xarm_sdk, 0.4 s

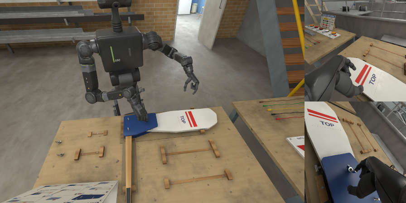R 355 41 79, 0 0 -100, 91 43 0, 27, tips 15 18 124, 15 78 125, 7 43 74, -10 40 66, -22 39 60. L 327 412 214, 37 -46 -81, -77 -64 1, 32, tips 15 -14 124, 15 -79 125, 6 -44 75, -10 -41 66, -21 -39 60. Base. Camera 968 -92 863, -68 23 -70, 32 95 0
right.set_servo_cartesian([354.8, 41.2, 78.8, -179.9, 0.1, 115.2])
right.set_gripper_position(243)
right.move_thumb(15.4, 18.1, 124.3)
right.move_index(15.3, 77.6, 125.3)
right.move_middle(6.6, 43.3, 74.2)
right.move_ring(-10.2, 40.5, 66.2)
right.move_little(-21.6, 39.2, 59.8)
left.set_servo_cartesian([326.6, 411.6, 213.9, 179.1, -36.0, -50.0])
left.set_gripper_position(287)
left.move_thumb(15.1, -14.1, 124.4)
left.move_index(15.1, -79.4, 125.5)
left.move_middle(6.2, -43.6, 74.5)
left.move_ring(-9.9, -40.7, 66.3)
left.move_little(-21.3, -39.1, 59.6)
base.move(0.0, 0.0, 0.0)

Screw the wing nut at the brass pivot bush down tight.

right.set_servo_cartesian([327.5, 41.3, 78.2, -179.9, 0.2, 126.0])
right.set_gripper_position(229)
right.move_thumb(15.5, 18.1, 124.4)
right.move_index(15.2, 73.5, 125.3)
right.move_middle(6.6, 43.9, 73.5)
right.move_ring(-10.2, 40.5, 66.4)
right.move_little(-21.3, 39.2, 59.8)
left.set_servo_cartesian([326.4, 411.7, 214.0, 179.2, -36.1, -50.0])
left.set_gripper_position(284)
left.move_thumb(15.6, -14.2, 124.5)
left.move_index(15.1, -79.3, 125.5)
left.move_middle(6.2, -43.6, 74.8)
left.move_ring(-10.0, -40.7, 66.4)
left.move_little(-20.7, -39.1, 59.5)
base.move(0.0, 0.1, 0.0)
